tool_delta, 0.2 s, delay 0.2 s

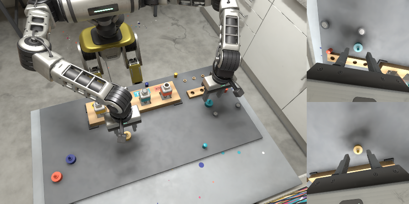R -88 694 307, 0 100 0, -95 0 -32, 52. L 249 694 458, 0 100 0, -95 0 -32, 52. Base. Camera 763, 2 85 53, 100 -2 0

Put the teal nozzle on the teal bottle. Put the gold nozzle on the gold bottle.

R501500518 L501501517500500500500 B500500500
